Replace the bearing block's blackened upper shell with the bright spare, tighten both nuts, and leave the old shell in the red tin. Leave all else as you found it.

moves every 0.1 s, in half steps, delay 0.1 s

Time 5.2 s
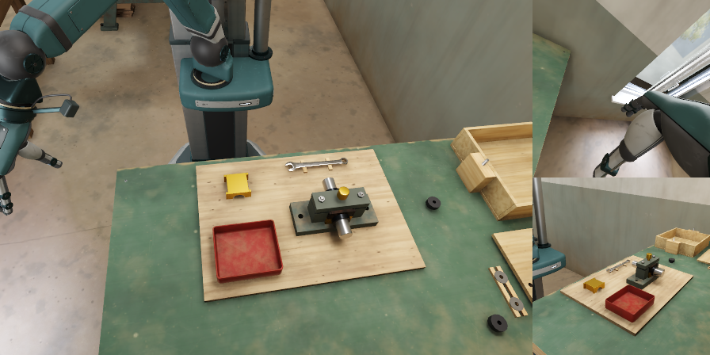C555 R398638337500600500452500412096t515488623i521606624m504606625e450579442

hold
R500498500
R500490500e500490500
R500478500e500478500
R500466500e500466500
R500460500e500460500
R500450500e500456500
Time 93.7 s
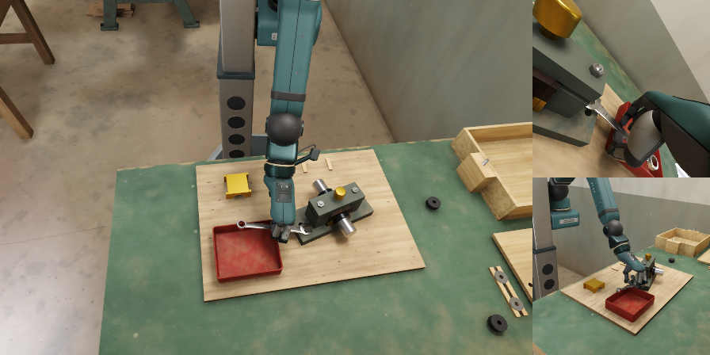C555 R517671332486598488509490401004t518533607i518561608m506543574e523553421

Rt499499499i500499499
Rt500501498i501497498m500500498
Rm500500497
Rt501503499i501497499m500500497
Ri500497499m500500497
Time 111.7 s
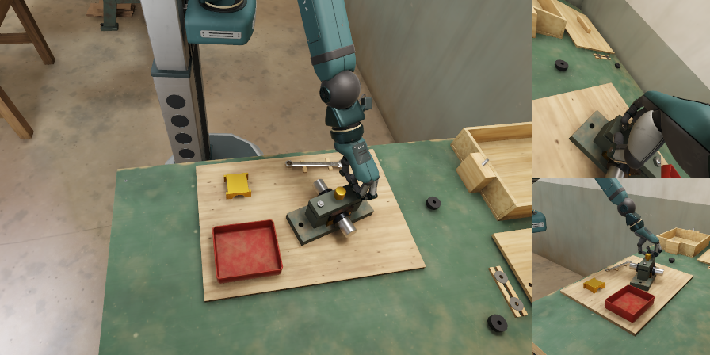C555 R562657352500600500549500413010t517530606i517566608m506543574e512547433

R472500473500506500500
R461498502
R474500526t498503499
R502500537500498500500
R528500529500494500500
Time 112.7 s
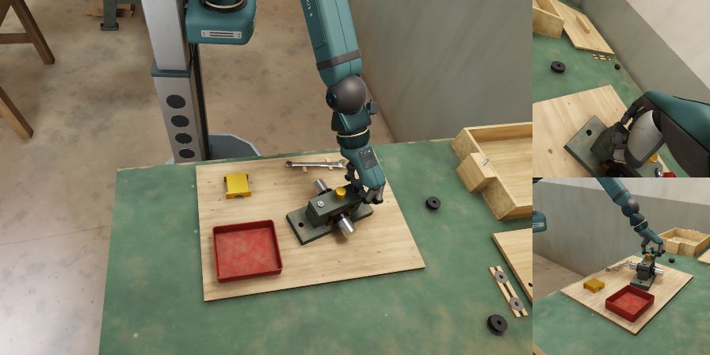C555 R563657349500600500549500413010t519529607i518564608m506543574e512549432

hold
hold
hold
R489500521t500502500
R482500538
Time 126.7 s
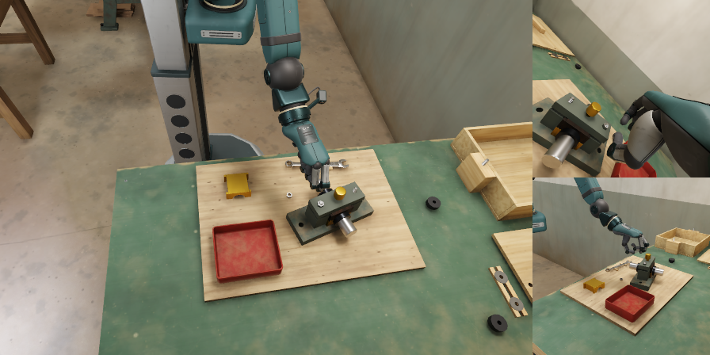C555 R536646346512594469532467411009t518530606i518564608m506544574e498536438

R517498478481498493500
R512498486486498496500
R507500493494500497500
R502500498
hold
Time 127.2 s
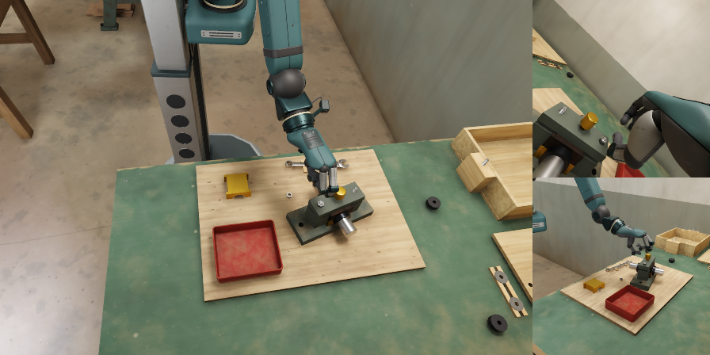C555 R539646342516590459531456416009t518530606i518564608m506544574e500540435

hold
R500502498506500503500
R501506496513500506500
R501510496521500507500
R503512496525500510500
R503514494527500510500
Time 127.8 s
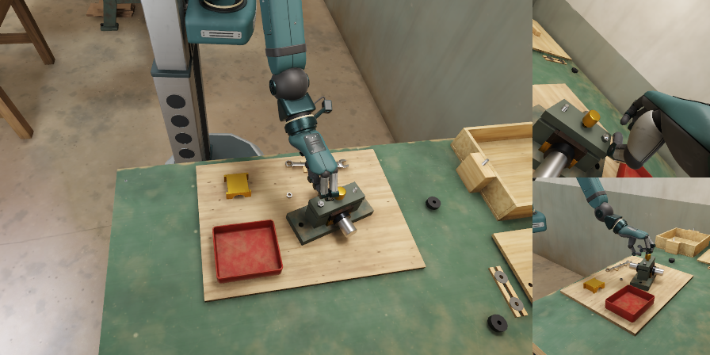C555 R539648341512594468533466412009t518530606i518564608m506544574e500540435

R503514494527500510500
R503514494529500510500
R503514494529500510500
R503516494525500510500
R501518496519500507500
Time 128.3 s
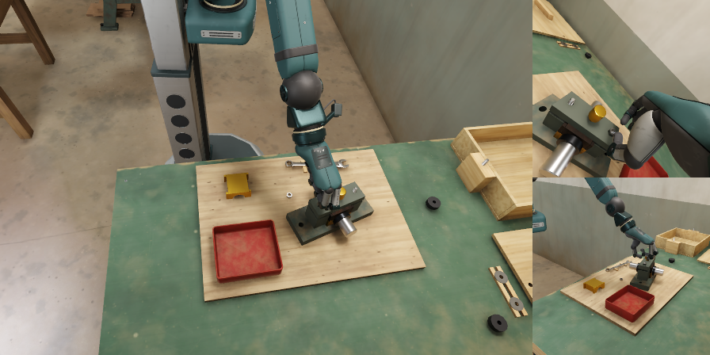C555 R540652341503600492535492407009t518530606i518564608m506544574e501542432

R500526498512500504500
R498528500506500503500
R487520506502502500500
R478508513
R499500518500498500500
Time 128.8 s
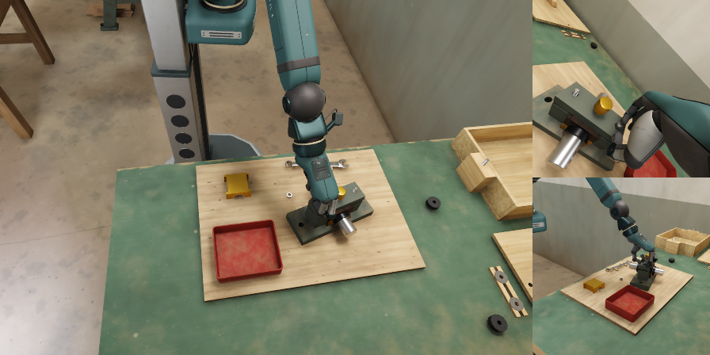C555 R538657341500600500534500406010t518530606i517565608m506544574e502546429

R526500516500494500500
R537502494
R528504472i501494498
R495500465500502500500i501495499
R469500477500506500500i500498500
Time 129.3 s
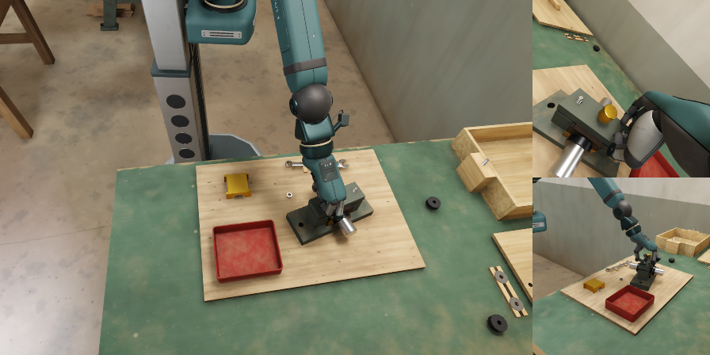C555 R543657339500600500536500407009t518530607i518564608m506544574e504548428

R462498508i500500501
R477500531t497503499i500501500
R506500537500496500500i500501500
R533500523500494500500
R537502494500494500500
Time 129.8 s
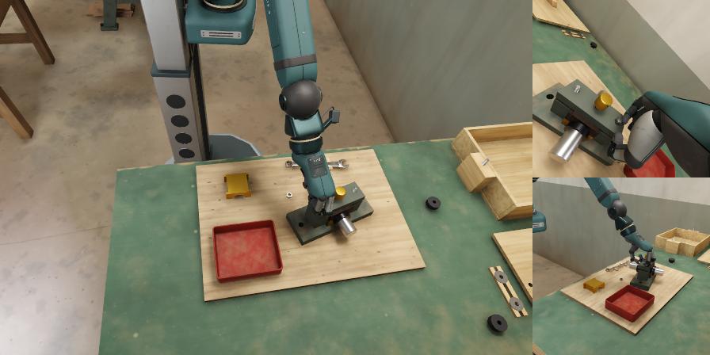C555 R538657343500600500535500406011t517530606i517568609m506544574e502545430

R528504472t500499500i501494498
R497500467500502500500
R469500477500506500500
R463498506500506500500
R475500531t499503499i500501500
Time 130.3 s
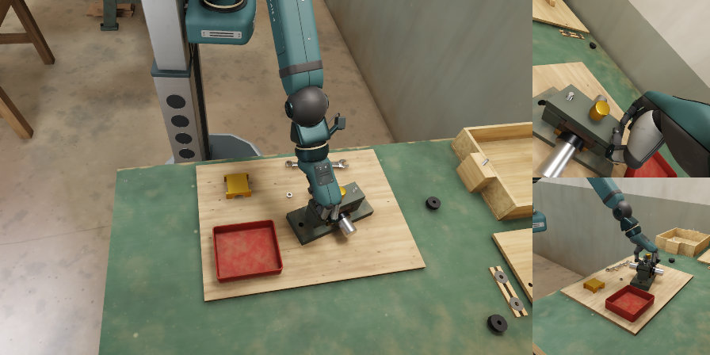C555 R539657338500600500534500406011t518528607i518563608m506544574e503548427

R506500537500498500500t500502500
R531500523500494500500t500501500
R537502494500494500500
R528502472i501494498
R497500465500502500500i500496499
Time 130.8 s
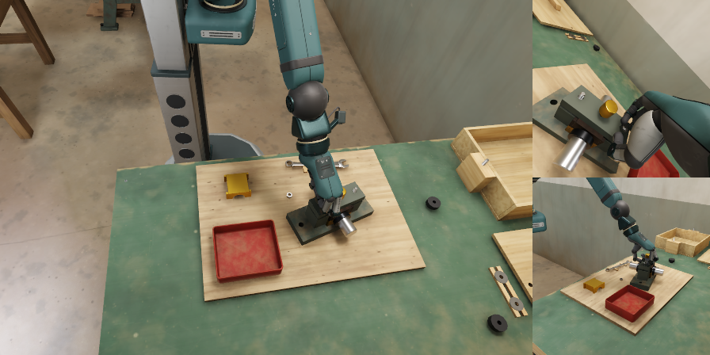C555 R542657342500600500536500407009t517530606i518565608m506544574e503546429

R467500477500506500500i500498500
R461500506i500499500
R477500531i500501500
R508500538500496500500
R533498523500494500500
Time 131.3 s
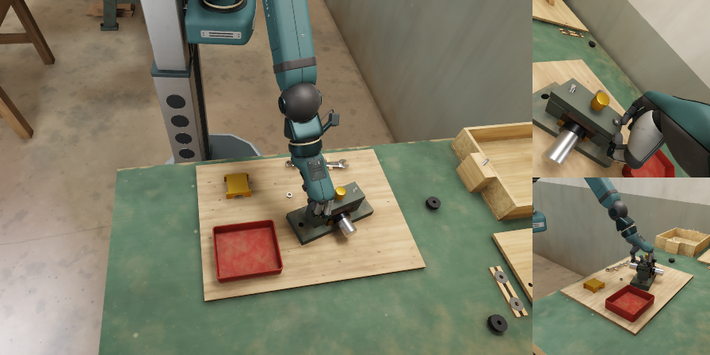C555 R537657342500600500534500406009t518530606i518564608m506544574e501546429

R537502494
R527504472i501493498
R495500465500502500500
R467500477500506500500i500498500
R463498506i500500501
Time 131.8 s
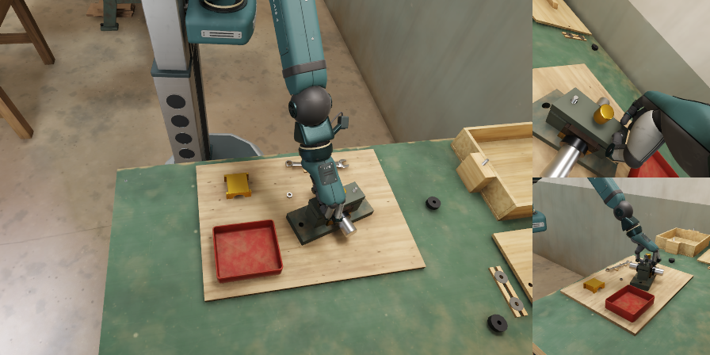C555 R541657339500600500535500406011t519527607i518563607m506544574e504549428

R477500531
R506500537500496500500
R531500525500494500500
R537502494
R528504472i501494497
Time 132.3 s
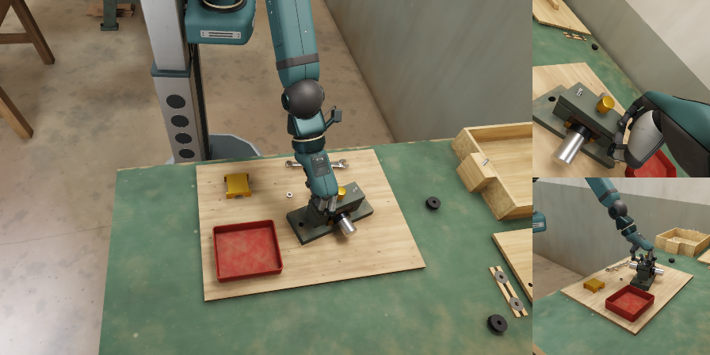C555 R540657343501600500536500407011t518530606i517568610m506544574e502545430

R497502465500502500500
R467500477500506500500i500499499
R463498506
R477500531
R506500537500496500500i500501501
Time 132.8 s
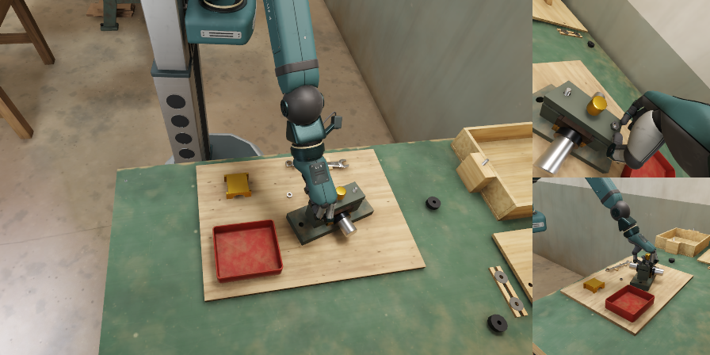C555 R537657340500600500534500406009t518530606i518563607m506544574e502548428

R531498523500494500500
R537502494500494500500
R529504472i501494498
R497502465500502500500i501496498
R470500473500506500500i500498499
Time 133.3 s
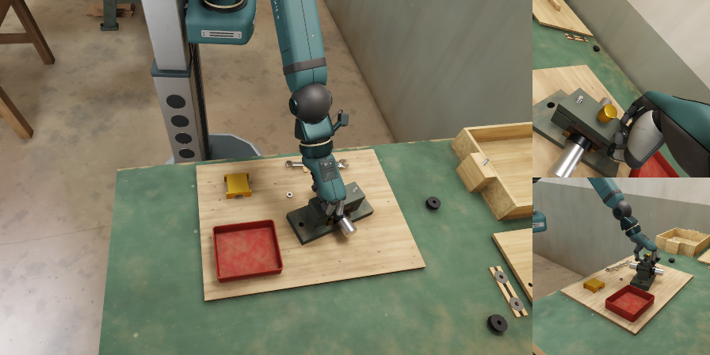C555 R543657340500600500536500407009t518530606i518564608m506544574e504548429

R470498485500506500500i499500500
Ri500501501
hold
hold
hold
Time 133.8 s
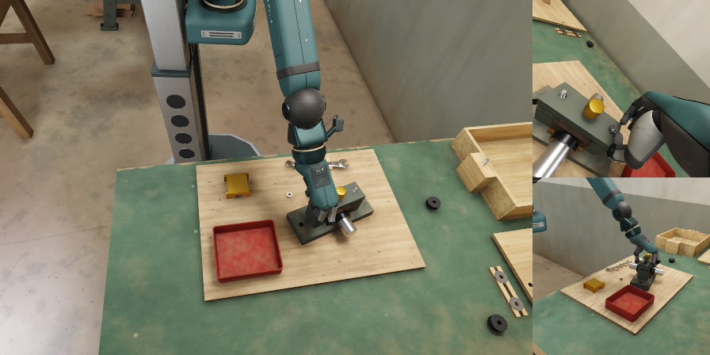C555 R538657337500600500533500406009t517530606i518564608m506544574e502549427

hold
R491500521
R488500541
R506500541500496500500
R533500523500494500500
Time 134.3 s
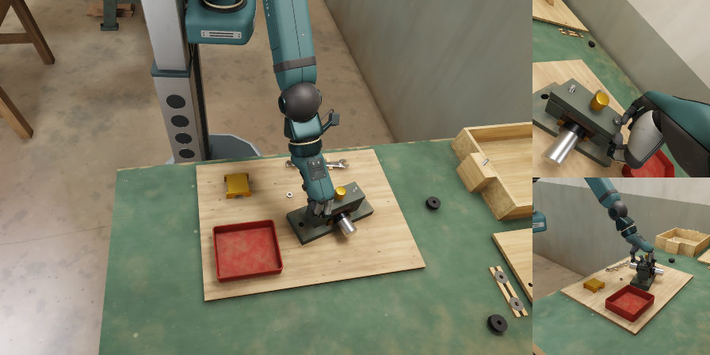C555 R537657342500600500534500406009t517530606i518565608m506544574e501546429

R539502494502494500500
R528504472i501494498
R495502465500502500500i500496498
R467500475500506500500i500498499
R463498506498506500500i499500500
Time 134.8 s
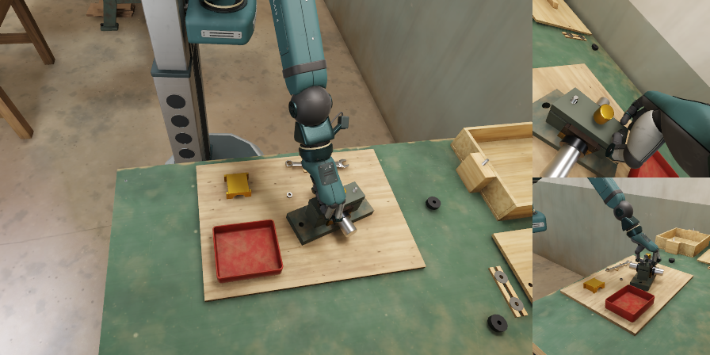C555 R541657339500600501535501406011t519528607i518563607m506544574e504549428

R477500531
R506500537500496500500i500501501
R533498523500492500500
R537502494
R527504472i501494498
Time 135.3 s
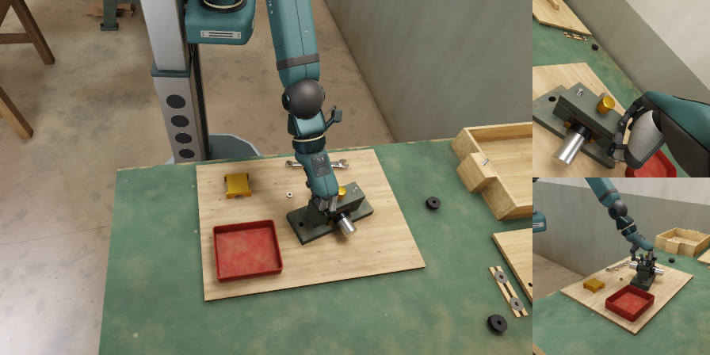C555 R540657343500600500536500407011t518530606i517568609m506544574e502545430

R495502465500502500500
R469500477500506500500
R463498506500506500500
R477500531i500501500
R506500537500496500500
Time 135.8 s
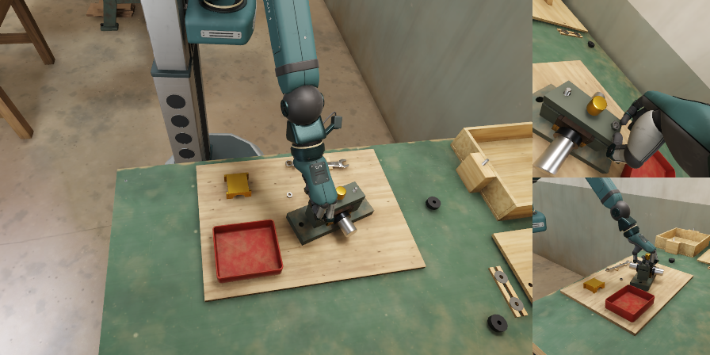C555 R537657340500600500534500406009t518529606i518563608m506544574e502548428

R531498525500494500500
R537502494500494500500
R529502472i501494498
R495500465500502500500i500495499
R467500477500506500500i500498500
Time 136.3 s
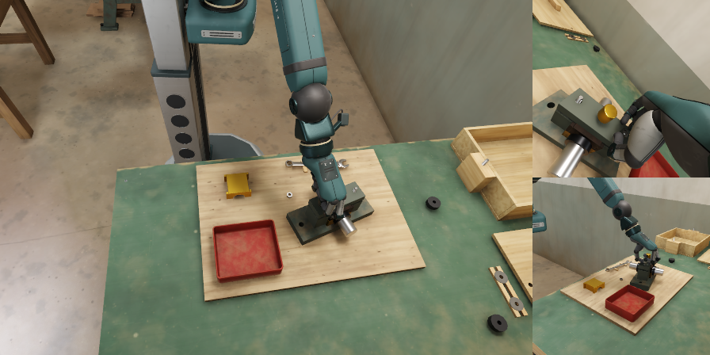C555 R543657340500600500536500407009t518530606i518564608m506544574e504547429

R463498506500506500500i500499500
R477500531i500501500
R506500537500496500500
R533500523500494500500
R537502494500494500500
